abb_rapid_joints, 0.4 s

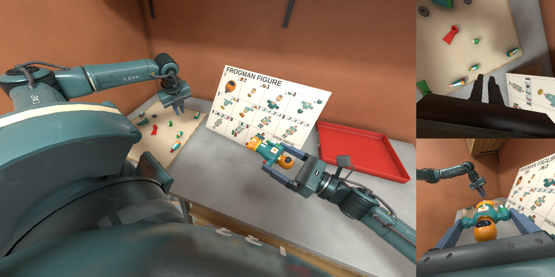R joints 63 19 -93 79 3 36 -120, 441 148 154, -10 99 4, 100 10 0, 102. L joints 101 96 -104 105 -104 76 88, 381 550 145, 22 18 -96, 95 -24 18, 13. Torso joints 393. Base. Head 47 44. Camera 85 60 525, 49 53 -69, 73 -68 0
T_ROB_R: MoveAbsJ [63.4,18.7,-92.7,78.8,3.2,35.8,-120.4], vmax, fine, tool0;
T_ROB_R: g_MoveTo 101.6;
T_ROB_L: MoveAbsJ [100.6,96.5,-104.0,105.1,-104.4,75.9,87.8], vmax, fine, tool0;
T_ROB_L: g_MoveTo 12.7;
Set_torso [393.3];
Set_base [0.0,0.0,0.0];
Set_head [47.0,43.9];

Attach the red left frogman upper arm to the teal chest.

T_ROB_R: MoveAbsJ [63.0,18.5,-92.6,78.4,3.2,36.1,-120.7], vmax, fine, tool0;
T_ROB_R: g_MoveTo 91.8;
T_ROB_L: MoveAbsJ [105.9,102.7,-110.5,92.8,-102.2,67.1,113.1], vmax, fine, tool0;
Set_torso [396.3];
Set_base [-0.1,-0.1,0.0];
